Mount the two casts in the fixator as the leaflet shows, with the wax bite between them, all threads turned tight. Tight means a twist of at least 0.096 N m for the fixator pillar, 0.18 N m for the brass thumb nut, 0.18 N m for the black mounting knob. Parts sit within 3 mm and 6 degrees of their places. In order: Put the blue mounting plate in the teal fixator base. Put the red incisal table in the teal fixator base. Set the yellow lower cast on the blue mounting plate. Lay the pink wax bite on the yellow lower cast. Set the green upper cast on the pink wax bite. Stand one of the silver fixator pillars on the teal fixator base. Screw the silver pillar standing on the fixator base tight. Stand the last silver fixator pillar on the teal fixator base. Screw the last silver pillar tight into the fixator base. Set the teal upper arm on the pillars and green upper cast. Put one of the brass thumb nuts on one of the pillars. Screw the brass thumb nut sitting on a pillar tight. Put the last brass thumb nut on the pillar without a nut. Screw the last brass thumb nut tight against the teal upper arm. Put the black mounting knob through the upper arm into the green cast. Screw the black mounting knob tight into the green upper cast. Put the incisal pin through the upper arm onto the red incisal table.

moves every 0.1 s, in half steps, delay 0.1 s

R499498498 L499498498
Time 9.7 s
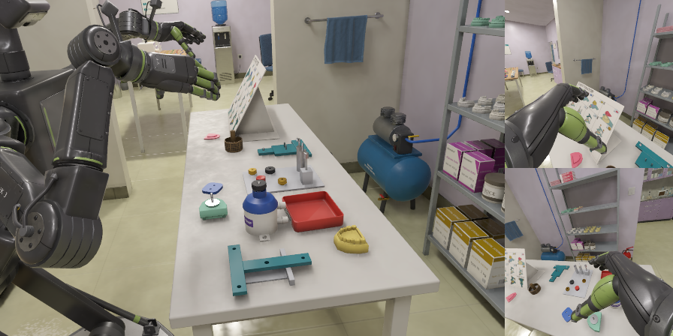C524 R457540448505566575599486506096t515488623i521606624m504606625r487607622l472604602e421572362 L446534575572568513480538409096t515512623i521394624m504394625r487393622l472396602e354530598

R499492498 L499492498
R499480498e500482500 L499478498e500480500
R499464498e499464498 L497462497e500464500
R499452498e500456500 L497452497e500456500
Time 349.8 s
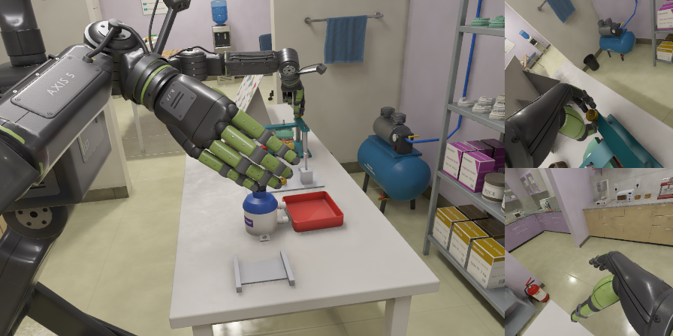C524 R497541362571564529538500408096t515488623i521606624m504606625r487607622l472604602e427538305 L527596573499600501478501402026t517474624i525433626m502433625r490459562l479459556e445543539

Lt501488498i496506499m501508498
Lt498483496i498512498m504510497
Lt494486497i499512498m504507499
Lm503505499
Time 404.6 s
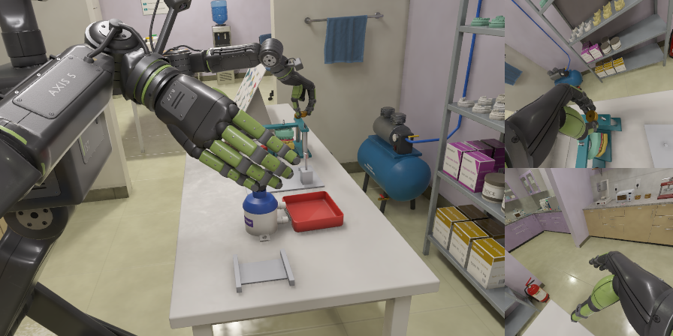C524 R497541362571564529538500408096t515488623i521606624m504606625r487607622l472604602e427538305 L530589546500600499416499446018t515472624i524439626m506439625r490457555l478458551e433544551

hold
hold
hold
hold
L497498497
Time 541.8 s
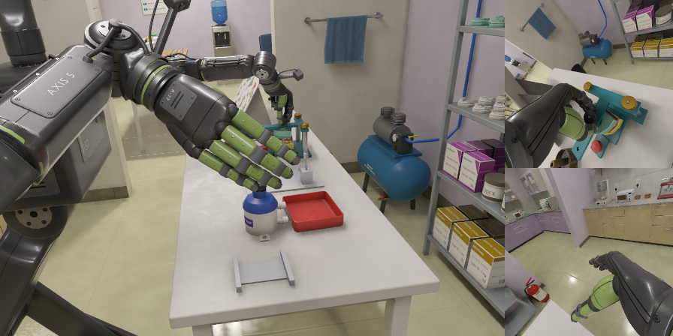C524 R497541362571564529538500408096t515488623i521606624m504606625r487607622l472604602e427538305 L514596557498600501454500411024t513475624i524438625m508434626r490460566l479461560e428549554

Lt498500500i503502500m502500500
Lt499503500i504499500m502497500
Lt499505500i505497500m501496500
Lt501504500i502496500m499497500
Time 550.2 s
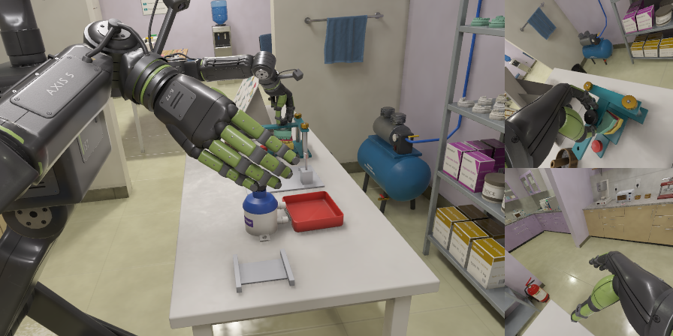C524 R496541362571564529538500408096t515488623i521606624m504606625r487607622l472604602e427538305 L514596558498600501454500411031t509479624i531438626m512429625r490460566l479461560e428549554

Lt512498500i490494500m489504500
Lt506495499i493500499m495505499
Lt500490499i497506499m500507499
Lt497487498i498509498m503509498
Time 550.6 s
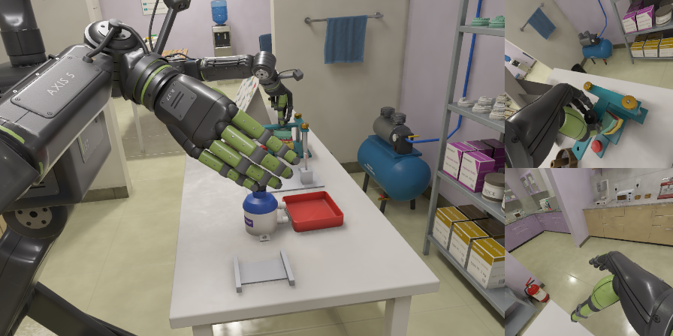C524 R497541362571564529538500408096t515488623i521606624m504606625r487607622l472604602e427538305 L514596558498600501454500411031t523478624i519430625m499433625r490460566l479461560e428549554

Lt494490499i500509499m503507499
hold
Lt494492498i502507499m503505498
Lt494491498i502508498m504505498
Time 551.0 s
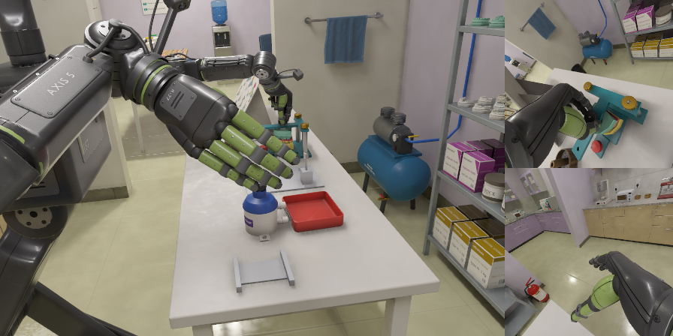C524 R497541362571564529538500408096t515488623i521606624m504606625r487607622l472604602e427538305 L514596558498600501454500411023t520473625i518435625m501436626r490460566l479461560e428549554

Lt493491497i503508498m505504498
Lt493490497i503509498m505505498
Lt493489497i503509498m505505497
Li502509499m504506498
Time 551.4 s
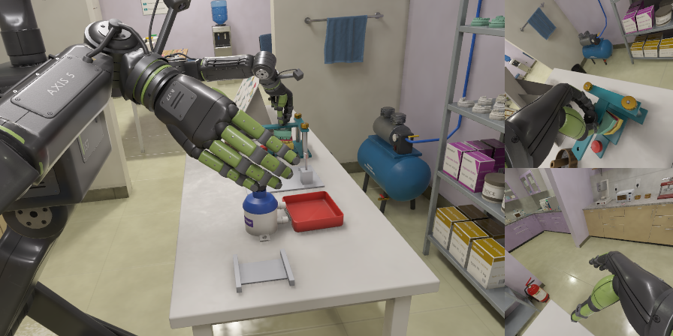C524 R497541362571564529538500408096t515488623i521606624m504606625r487607622l472604602e427538305 L514596557498600501454500411024t515475624i523438625m507434626r490460566l479461560e428549554

Lt496488498i501508499
Lt498500500i503501500m502500500
Lt499503501i504498500m501497500
Lt499505500i505497500m501496500
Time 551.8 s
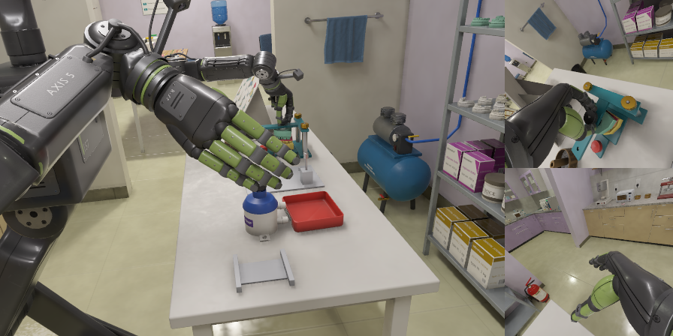C524 R497541362571564529538500408096t515488623i521606624m504606625r487607622l472604602e427538305 L514596557498600501454500411023t509475624i527441626m512433626r490460566l479461560e428549554

Lt501504500i502496500m499497500
Lt506503500i497494500m494499500
Lt512500500i491493500m489502500
Lt513498500i489493500m488504500
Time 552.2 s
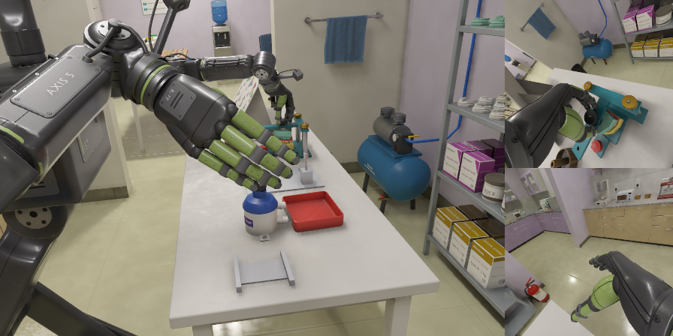C524 R497541362571564529538500408096t515488623i521606624m504606625r487607622l472604602e427538305 L514596558498600501454500411032t510480625i530436626m511429626r490460566l479461560e428549554

Lt509496499i492497499m492505499
Lt502492499i495503499m498506499
Lt498488498i498508499m502508498
Lt496487498i499509499m503508498
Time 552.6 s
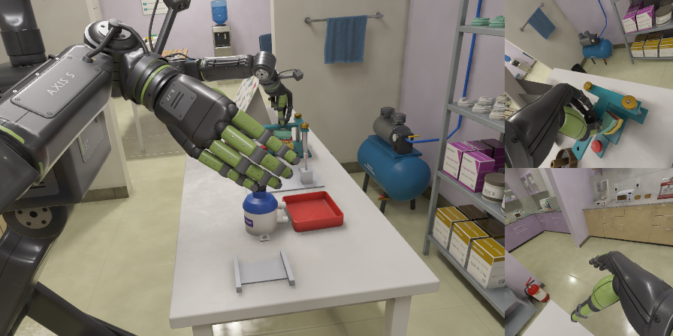C524 R497541362571564529538500408096t515488623i521606624m504606625r487607622l472604602e427538305 L514596558498600501454500411028t523476624i519431625m499434625r490460566l479461560e428549554

Lt494492499i500508499
Li501508498m503505498
Lt494492498i502508498m504504498
Lt493491497i503508498m505504498
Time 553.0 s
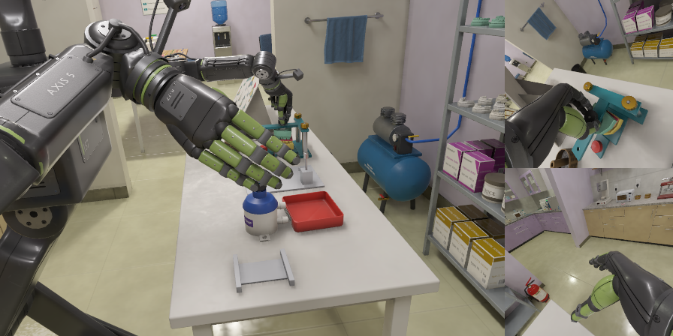C524 R497541362571564529538500408096t515488623i521606624m504606625r487607622l472604602e427538305 L514596558498600501454500411023t520473625i518435625m501436625r490460566l479461560e428549554

Lt493490497i504509498m505504498
Lt493490497i504509498m505505498
Lt494489498i503510499m504505498
Lt495488498m503506498
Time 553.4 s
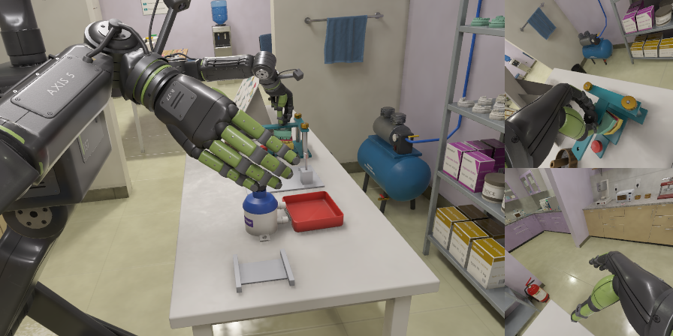C524 R497541362571564529538500408096t515488623i521606624m504606625r487607622l472604602e427538305 L514596557498600501454500411024t514475624i524438625m508434626r490460566l479461560e428549554

Li500508498
Lt498501500i503500500m502499500
Lt499505500i505497500m501496500
Lt500505500i504496500m500496500
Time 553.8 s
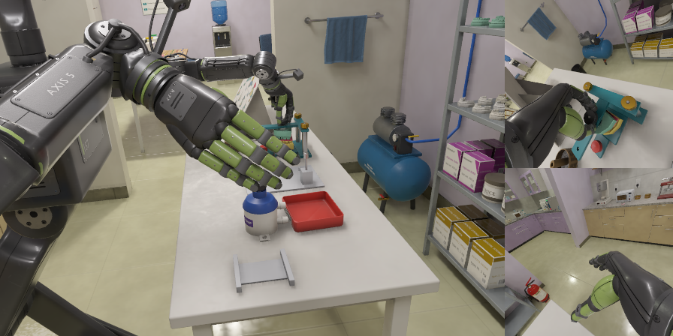C524 R497541362571564529538500408096t515488623i521606624m504606625r487607622l472604602e427538305 L514596557498600501454500411023t508475625i528441625m513433626r490460566l479461560e428549554

Lt504504500i499494500m496497500
Lt510501500i493493500m491500500
Lt514499500i489493500m488503500
Lt511497500i490496500m490505500
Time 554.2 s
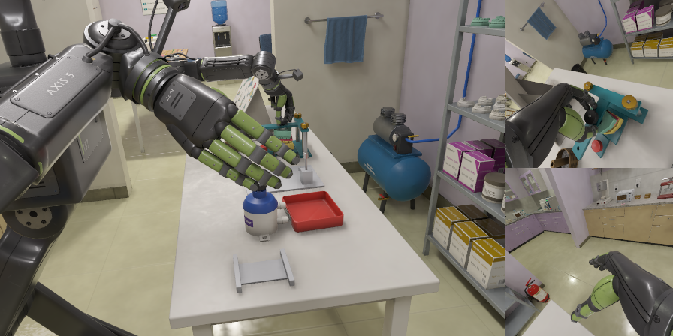C524 R497541362571564529538500408096t515488623i521606624m504606625r487607622l472604602e427538305 L514596558498600501454500411033t512480625i528435625m508429626r490460566l479461560e428549554

Lt505494499i494500500m495506499
Lt499489498i497506499m500508498
Lt497487498i499509499m503509498
Lt494491499i500509499
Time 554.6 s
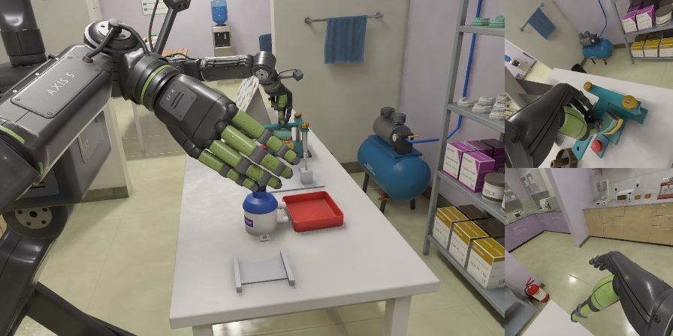C524 R497541362571564529538500408096t515488623i521606624m504606625r487607622l472604602e427538305 L514596558498600501454500411025t522474624i518433625m499435625r490460566l479461560e428549554

Lm503506498
Lt494491498i502508498m504505498
Lt494491498i503508498m504504498
Lt493490497i504508498m505504498
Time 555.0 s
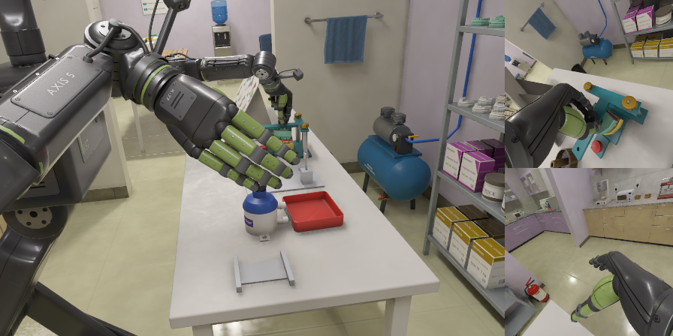C524 R497541362571564529538500408096t515488623i521606624m504606625r487607622l472604602e427538305 L514596558498600501454500411023t519474625i519435626m502436626r490460566l479461560e428549554

Lt493489497i503509498m505505497
Lt494489497i503509498m505506497
Lt495488497i502509498m504506497
Lt496488497i501508498m502506498
